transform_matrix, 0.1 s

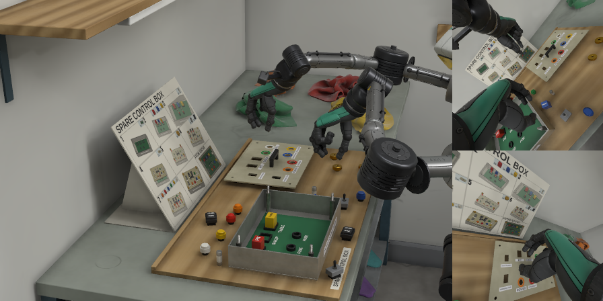R 661 -38 186, 0 -1 -100, 88 -48 1, 26, tips 15 26 124, 24 68 125, 6 67 125, -10 40 66, -21 39 60. L 451 78 174, 1 7 -100, -96 27 1, 27, tips 16 -27 124, 23 -69 125, 6 -68 125, -10 -40 65, -21 -39 59. Base. Camera 162 1782 898, 29 -88 -38, -95 -31 -2
right matrix: 0.475 0.880 0.002 0.661 0.880 -0.475 -0.008 -0.038 -0.006 0.006 -1.000 0.186; gripper: 0.026; thumb: 0.015 0.026 0.124; index: 0.024 0.068 0.125; middle: 0.006 0.067 0.125; ring: -0.010 0.040 0.066; little: -0.021 0.039 0.060
left matrix: -0.268 -0.963 0.010 0.451 -0.961 0.268 0.069 0.078 -0.069 0.009 -0.998 0.174; gripper: 0.027; thumb: 0.016 -0.027 0.124; index: 0.023 -0.069 0.125; middle: 0.006 -0.068 0.125; ring: -0.010 -0.040 0.065; little: -0.021 -0.039 0.059
base: 0.000 0.000 0.000

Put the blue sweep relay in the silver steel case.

right matrix: 0.475 0.880 0.002 0.661 0.880 -0.475 -0.008 -0.038 -0.006 0.005 -1.000 0.186; thumb: 0.015 0.027 0.124; ring: -0.010 0.040 0.065
left matrix: -0.342 -0.938 0.048 0.469 -0.925 0.345 0.158 0.074 -0.165 0.010 -0.986 0.127; gripper: 0.031; thumb: 0.015 -0.024 0.124; index: 0.023 -0.070 0.125; middle: 0.007 -0.069 0.125; ring: -0.010 -0.040 0.067; little: -0.022 -0.039 0.060
